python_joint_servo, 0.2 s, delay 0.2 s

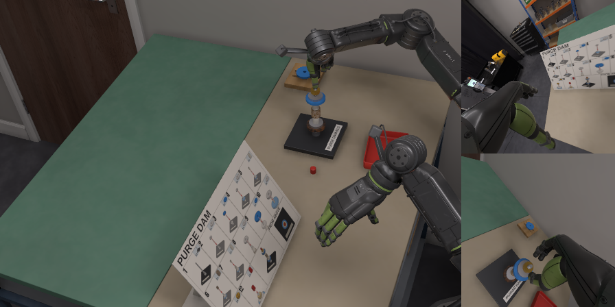R joints 147 67 -136 87 75 -116 110, 396 -559 239, -1 2 -100, -29 -96 -1, 33, tips 15 23 124, 23 71 125, 6 71 126, -10 40 66, -21 39 60. L joints 114 21 -70 81 -105 103 -124, 525 74 365, 0 0 -100, -100 0 0, 96, tips 15 12 123, 21 -106 124, 4 -106 125, -13 -107 122, -28 -104 102. Torso joints 397. Base. Camera 838 887 1459, -8 -71 -70, -97 21 -10
right.servo_j([2.572, 1.164, -2.377, 1.525, 1.313, -2.018, 1.917])
right.gripper.move(0.033)
right.move_thumb(0.015, 0.023, 0.124)
right.move_index(0.023, 0.071, 0.125)
right.move_middle(0.006, 0.071, 0.126)
right.move_ring(-0.010, 0.040, 0.066)
right.move_little(-0.021, 0.039, 0.060)
left.servo_j([1.993, 0.374, -1.221, 1.412, -1.825, 1.795, -2.170])
left.gripper.move(0.096)
left.move_thumb(0.015, 0.012, 0.123)
left.move_index(0.021, -0.106, 0.124)
left.move_middle(0.004, -0.106, 0.125)
left.move_ring(-0.013, -0.107, 0.122)
left.move_little(-0.028, -0.104, 0.102)
torso.move(0.397)
base.move(0.000, 0.000, 0.000)

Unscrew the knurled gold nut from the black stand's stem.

right.servo_j([2.568, 1.023, -2.533, 1.363, 1.514, -2.018, 2.157])
right.move_thumb(0.015, 0.023, 0.125)
right.move_middle(0.006, 0.070, 0.125)
left.servo_j([1.993, 0.374, -1.220, 1.415, -1.825, 1.796, -2.167])
